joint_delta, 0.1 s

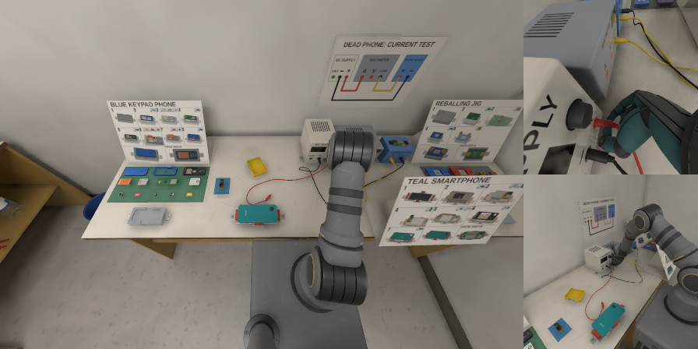R joints 7 49 -14 99 41 3 70, 577 -171 33, 69 29 -66, -15 -83 -53, 4, tips 13 26 91, 15 47 93, 5 38 53. Torso joints 575. Base. Camera 11 158 736, 57 0 -82, 0 -100 0

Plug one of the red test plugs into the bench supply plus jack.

R498502497498501502502503t501497499i500502499m500500500 B500500500
